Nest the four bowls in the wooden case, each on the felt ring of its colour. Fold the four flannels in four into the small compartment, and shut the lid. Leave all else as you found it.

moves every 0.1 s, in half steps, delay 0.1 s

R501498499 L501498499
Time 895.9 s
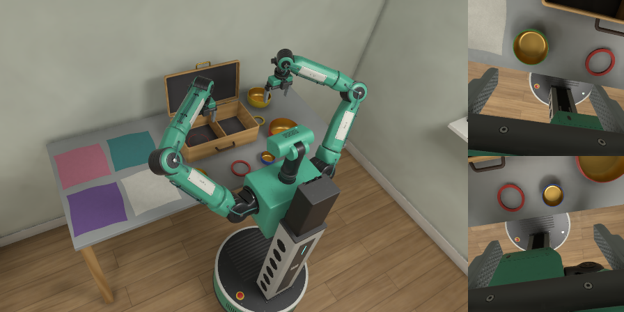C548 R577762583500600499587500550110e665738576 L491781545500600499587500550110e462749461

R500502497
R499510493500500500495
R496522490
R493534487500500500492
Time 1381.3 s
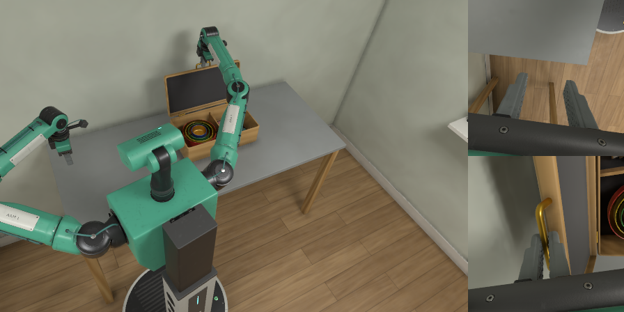C548 R487775656487597523546526415008e530742559 L364779480500600500542500409043e317743402

R508494482503500500500
R511494476504500502500
R514492471
R517492468503498503500
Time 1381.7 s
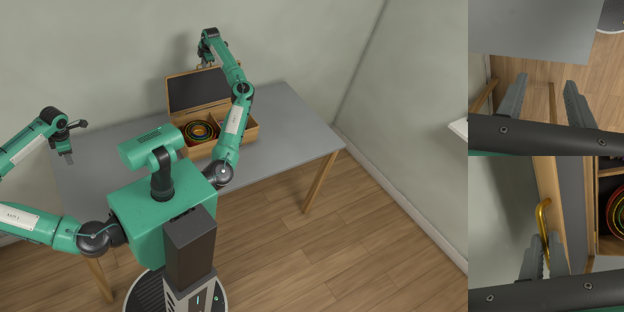C548 R489775653487596525545528415008e539742557 L364779480500600500542500409043e317743402

R519492464506498503500
R520492460507500502500e556502478
R523494457507500502500
R523494454507500505500
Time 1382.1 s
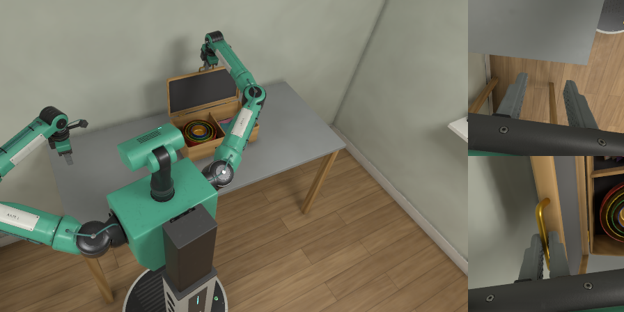C548 R493774645485595529545533417008e553743552 L364779480500600500542500409043e317743402

R525496453508500506500
R525498453510498505500
R523500454510498505500
R523500454510500505500
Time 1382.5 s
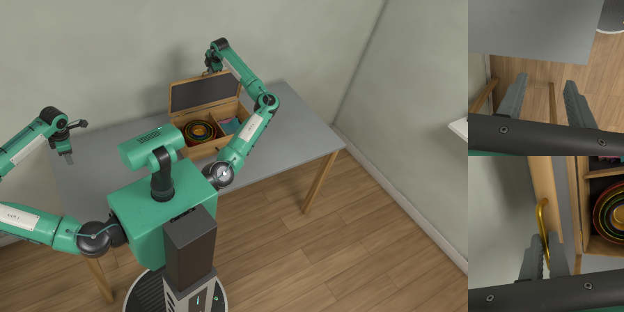C548 R498774636481592535544540419008e567749546 L364779480500600500542500409043e317743402

R523502454510500505500
R523504454511500506500
R523506454511500506500
R525508456511500506500
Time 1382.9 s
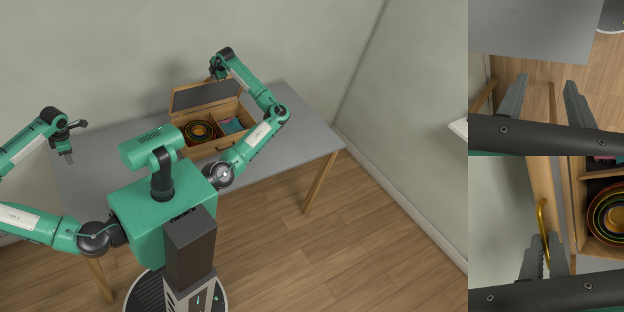C548 R503777627477588542542548423008e578758538 L364779480500600500542500409043e317743402

R523508457511500506500
R523510457511500506500
R522510458511500506500
R520512463511500506500
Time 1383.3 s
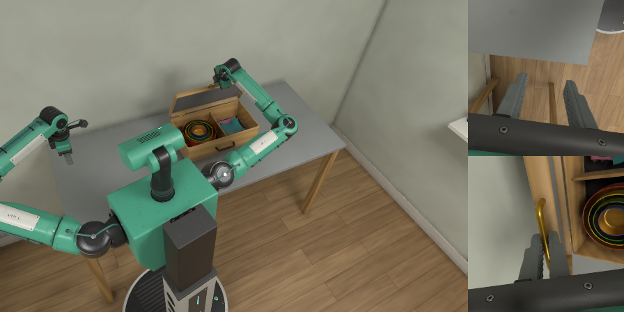C548 R507780618473582550539557427008e588768530 L364779480500600500542500409043e317743402

R518510467511500506500
R517508471510500505500
R514504477506500503500
R509502483504500502500
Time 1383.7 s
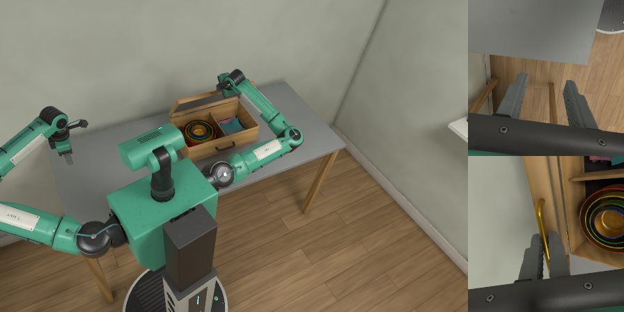C548 R510783613470578555537563432008e592774524 L364779480500600500542500409043e317743402

R506496489
hold
hold
R505496493503500500500
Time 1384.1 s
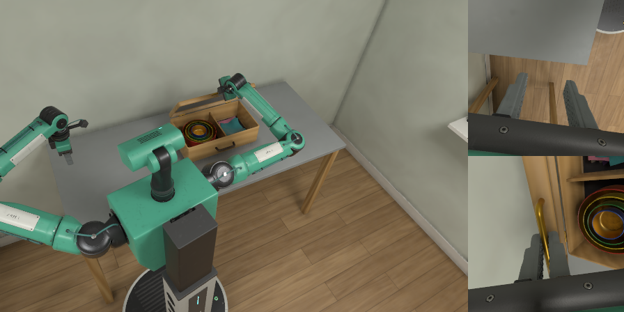C548 R511785611469577557537564433008e594776522 L364779480500600500542500409043e317743402

R506500486506500503500e505518490
R511508479507500505500e511528479
R512512475508500503500e514532474
R514516471510500505500
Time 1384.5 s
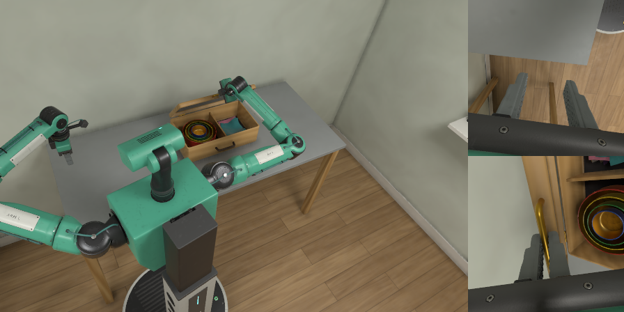C548 R513787608467573560535568435008e596782517 L364779480500600500542500409043e317743402

R515520470511500506500
R515524470512500508500
R518528467512500508500
R518530467511500506500
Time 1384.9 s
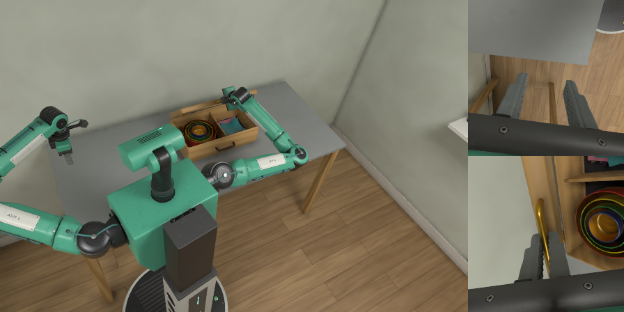C548 R516793602464566566531575442008e600792506 L364779480500600500542500409043e317743402

R515532470513500505500e511550444
R515532470514500506500
R514534471512500508500
R513536472511500506500
